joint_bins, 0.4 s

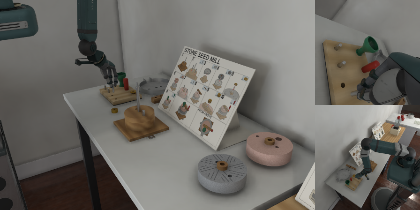R joints -23 74 116 -48 -16, 452 172 89, 10 -14 -98, 81 59 0, 0, tips 15 39 125, 23 49 125, 7 57 126. Torso joints 959. Base. Camera 16 -1100 579, 43 80 -42, 87 -49 -5

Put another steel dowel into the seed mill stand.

170 116 154 113 129 0 128 129 128 128 128 128 128 128 128 128 128 128 128
